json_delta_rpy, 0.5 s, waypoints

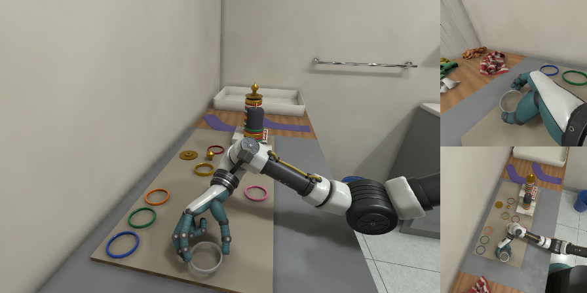R 640 -119 47, -25 74 -63, 91 39 10, 63, tips 17 7 124, 23 84 126, 6 86 125, -10 41 62, -22 40 56. Base. Camera 577 180 438, 11 -88 -45, -99 -14 2

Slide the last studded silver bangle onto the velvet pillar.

{"arm": {"position": {"x": -2.3, "y": -20.5, "z": 30.0}, "rotation": {"roll": 0.0, "pitch": 0.0, "yaw": 0.1}, "grip": 0.50, "thumb": {"thumb_x": 0.4, "thumb_y": 3.1, "thumb_z": 0.0}, "index": {"index_x": 0.0, "index_y": -0.6, "index_z": 0.0}, "middle": {"middle_x": 0.3, "middle_y": -4.1, "middle_z": -0.9}, "ring": {"ring_x": -0.1, "ring_y": 0.0, "ring_z": 0.0}, "little": {"little_x": 1.1, "little_y": 0.1, "little_z": -0.5}}, "base": {"forward": -0.1, "left": 0.0, "turn_left": 0.0}}
